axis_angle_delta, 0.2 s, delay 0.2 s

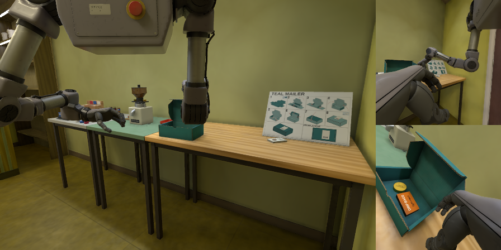R 464 -279 907, 0 0 -100, 98 -18 0, 61, tips 15 9 124, 24 85 125, 5 85 125, -11 40 66, -27 38 59. L 213 121 933, -47 -64 -61, -48 76 -44, 48, tips 15 -16 124, 23 -79 125, 5 -78 125, -14 -79 122, -35 -79 109. Base. Camera -629 -142 1110, 98 -6 -21, -7 -100 -2

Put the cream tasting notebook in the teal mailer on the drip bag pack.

right position: 0.0 0.0 0.0; gripper: 6.1; thumb: 0.0 0.1 0.0; index: 0.0 0.0 0.0; ring: 0.0 0.0 0.0; little: 0.0 0.0 0.0
left position: 0.0 0.0 0.0; gripper: 4.8; thumb: 0.0 0.0 0.0; index: 0.0 0.0 0.0; middle: 0.0 0.0 0.0; ring: 0.0 0.0 0.0; little: 0.0 0.0 0.0
base: -0.1 -2.4 -3.3
